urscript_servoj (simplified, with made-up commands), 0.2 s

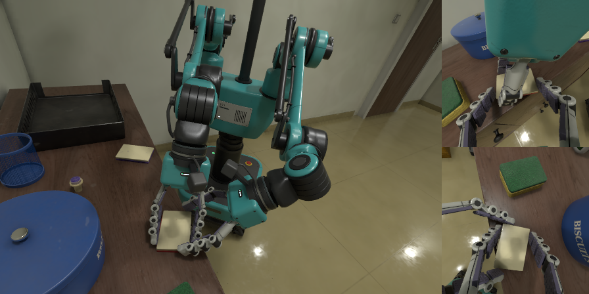R joints -17 72 102 -4 66 -3, 861 60 26, 41 6 -91, 34 -94 9, 61. L joints 7 73 115 51 79 -82, 832 74 25, 27 -74 -61, -94 -34 0, 89. Torso joints 75. Camera 1098 168 435, -80 -16 -58, -29 95 14
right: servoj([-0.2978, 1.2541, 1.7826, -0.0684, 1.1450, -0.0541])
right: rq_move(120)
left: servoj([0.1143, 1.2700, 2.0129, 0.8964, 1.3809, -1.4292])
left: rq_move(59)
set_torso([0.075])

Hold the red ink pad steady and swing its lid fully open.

right: servoj([-0.2980, 1.2547, 1.7817, -0.0676, 1.1448, -0.0542])
right: rq_move(136)
left: servoj([0.1146, 1.2686, 2.0102, 0.8960, 1.3839, -1.4289])
left: rq_move(77)
